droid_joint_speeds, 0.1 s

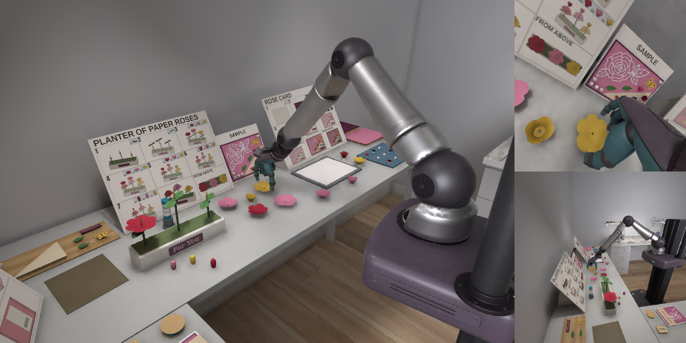R joints 26 57 5 82 -7 3 1, 661 -216 27, 1 0 -100, 95 -30 1, 51, tips 15 2 124, 15 93 125, 7 43 74, -10 40 66, -21 39 60. Torso joints 655. Base. Camera -45 720 645, 56 -71 -44, -79 -61 -2

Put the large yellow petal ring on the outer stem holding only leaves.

[0.00, 0.02, 0.00, -0.01, 0.00, -0.02, 0.00, 0.47, 0.000, 0.000, 0.000, 0.000, 0.000, 0.000, 0.000, 0.000, 0.000, 0.000, 0.000, 0.000, 0.000, 0.000, 0.000, 0.000, 0.000, 0.000, 0.00]
